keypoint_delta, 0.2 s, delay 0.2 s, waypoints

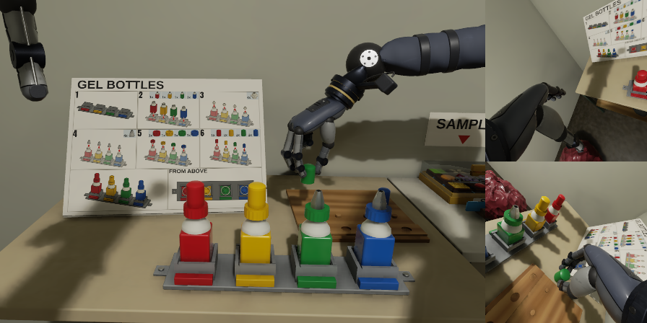R 130 232 677, 0 100 1, -98 0 -22, 18, tips 15 29 124, 25 62 126, 6 63 125, -10 41 56, -22 42 51. L -179 29 285, 0 100 0, 75 0 -66, 96, tips 15 12 123, 21 -106 124, 4 -106 125, -13 -107 122, -28 -104 102. Base. Camera 351, 1 31 95, 100 -2 0

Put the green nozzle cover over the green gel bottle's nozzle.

R487434369487501495514501501t502516495i498490497m500496499r500500500l501498502 L500500499500500500500499500 B500500500
